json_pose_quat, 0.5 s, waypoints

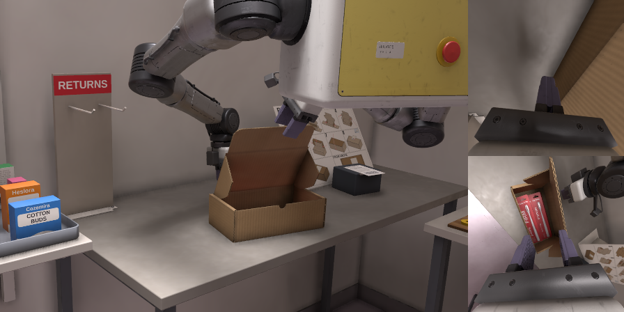R 359 -9 284, 41 29 -86, 90 2 44, 44. L 543 83 93, -13 -3 -99, -94 -30 14, 0. Base. Camera -763 542 496, 91 -34 -23, -34 -94 4
{"right": {"position": [0.359, -0.009, 0.284], "rotation": [0.056, 0.653, 0.711, 0.254], "gripper": 0.044}, "left": {"position": [0.543, 0.083, 0.093], "rotation": [0.051, 0.806, -0.588, -0.046], "gripper": 0.000}, "base": [0.000, 0.000, 0.000]}

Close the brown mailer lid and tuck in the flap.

{"right": {"position": [0.390, -0.009, 0.299], "rotation": [0.074, 0.618, 0.738, 0.261]}, "left": {"position": [0.531, 0.022, 0.081], "rotation": [0.074, 0.742, -0.662, -0.069]}}
